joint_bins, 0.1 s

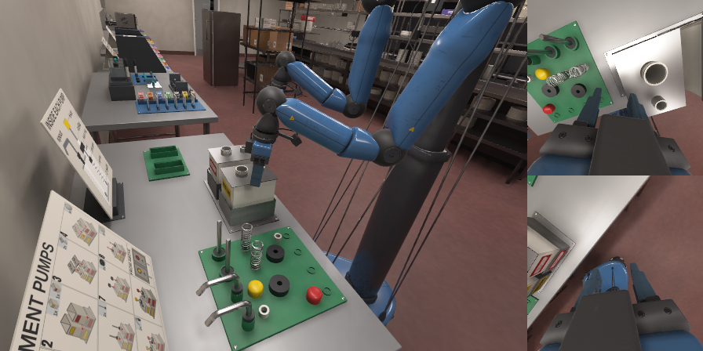R joints 23 -8 128 0 -111 -3, 373 -340 224, 15 -6 -99, -35 -94 1, 54. L joints -14 8 103 0 -106 1, 484 111 185, 8 -2 -100, -24 -97 0, 48. Torso joints 845. Base. Camera 591 757 589, -17 -84 -52, -99 14 9

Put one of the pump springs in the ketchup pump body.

128 128 128 128 128 128 145 137 125 125 126 138 130 131 128 128 128 128
